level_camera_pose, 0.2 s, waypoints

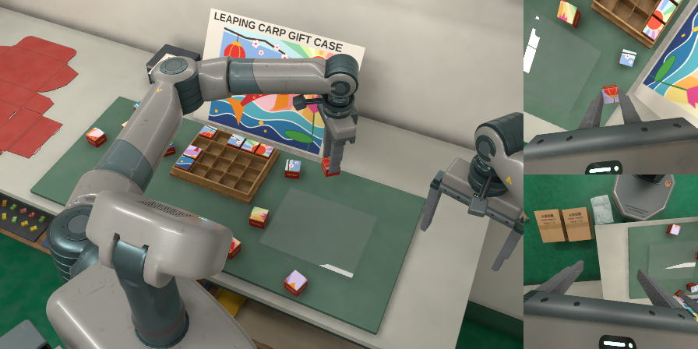R 352 870 597, 0 100 0, -78 0 62, 128. L 157 1022 937, 1 100 1, -24 -1 97, 35. Base. Camera 1921, -1 75 66, 100 1 0
R588718399500600500422500562128 L539756484501600501476499597035 B500500500

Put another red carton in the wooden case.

R588717399500600500422500562128 L518754492500600500533500594031
